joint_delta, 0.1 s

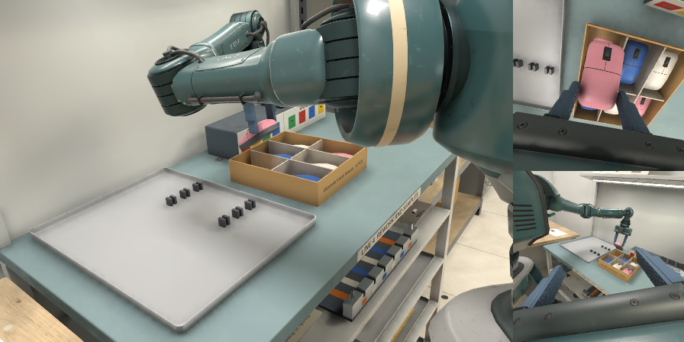R joints 6 43 25 118 -46 88 -69, 327 -240 323, 4 100 -7, 93 -1 38, 110. L joints 73 50 -64 78 -97 101 76, 520 334 148, -7 -9 -99, 78 -63 1, 57. Torso joints 447. Base. Camera -413 337 455, 91 2 -41, -1 -100 -7

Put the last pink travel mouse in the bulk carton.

L496501499501499496500497 B500500500
